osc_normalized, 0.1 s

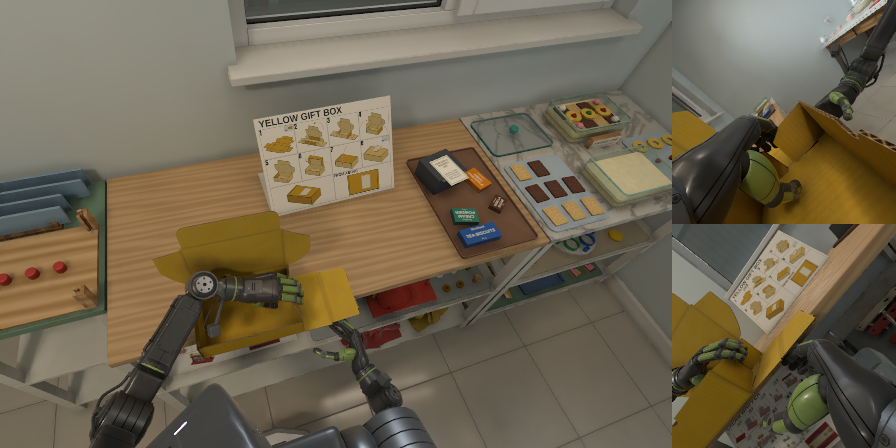R 355 -227 -21, 57 82 0, 82 -57 1, 73, tips 15 3 124, 21 91 125, 5 91 125, -13 91 121, -28 93 108. L 449 -148 33, -2 -49 -87, 23 85 -48, 59, tips 15 -15 124, 21 -91 125, 4 -88 125, -12 -89 122, -28 -90 109. Base. Camera 41 -78 980, 53 -24 -82, -32 -95 7

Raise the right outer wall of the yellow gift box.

[0.000, 0.000, 0.000, 0.000, 0.000, 0.000, -0.52, 0.000, 0.000, 0.000, 0.000, 0.000, 0.000, 0.000, 0.000, 0.000, 0.000, 0.000, 0.000, 0.000, 0.000, 0.000, 0.000, 0.000, 0.000, 0.000, 0.000, 0.000, -0.53, 0.004, 0.013, -0.001, 0.000, 0.000, 0.000, 0.000, 0.000, 0.000, 0.000, 0.000, 0.000, 0.000, 0.000, 0.000, 0.000, 0.000, 0.000]
